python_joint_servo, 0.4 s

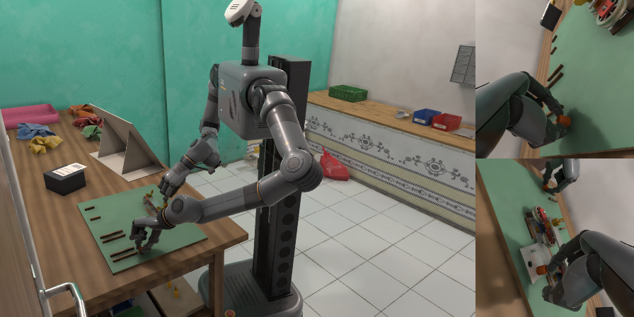R joints 3 31 -71 120 -34 -69 37, 369 -2 831, 36 -25 -90, 76 63 13, 11, tips 17 27 123, 25 66 125, 6 44 75, -13 40 67. L joints 4 70 -48 110 8 -11 20, 508 257 814, 43 9 -90, -56 81 -19, 2, tips 17 -33 123, 25 -59 124, 6 -45 63, -14 -43 56. Torso joints 697. Base. Camera 568 1180 1511, -35 -85 -40, -93 37 3
right.servo_j([0.048, 0.541, -1.245, 2.091, -0.590, -1.200, 0.646])
right.gripper.move(0.011)
right.move_thumb(0.017, 0.027, 0.123)
right.move_index(0.025, 0.066, 0.125)
right.move_middle(0.006, 0.044, 0.075)
right.move_ring(-0.013, 0.040, 0.067)
left.servo_j([0.068, 1.224, -0.836, 1.922, 0.131, -0.195, 0.341])
left.gripper.move(0.002)
left.move_thumb(0.017, -0.033, 0.123)
left.move_index(0.025, -0.059, 0.124)
left.move_middle(0.006, -0.045, 0.063)
left.move_ring(-0.014, -0.043, 0.056)
torso.move(0.697)
base.move(0.000, 0.000, 0.000)

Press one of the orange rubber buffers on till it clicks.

right.servo_j([0.058, 0.533, -1.242, 2.060, -0.558, -1.197, 0.636])
right.gripper.move(0.014)
right.move_thumb(0.017, 0.028, 0.123)
right.move_index(0.026, 0.072, 0.127)
right.move_ring(-0.013, 0.041, 0.066)
left.servo_j([0.078, 1.226, -0.844, 1.917, 0.139, -0.193, 0.341])
left.gripper.move(0.000)
left.move_thumb(0.019, -0.042, 0.121)
left.move_index(0.024, -0.051, 0.121)
left.move_ring(-0.013, -0.042, 0.056)
base.move(0.000, 0.000, 0.001)
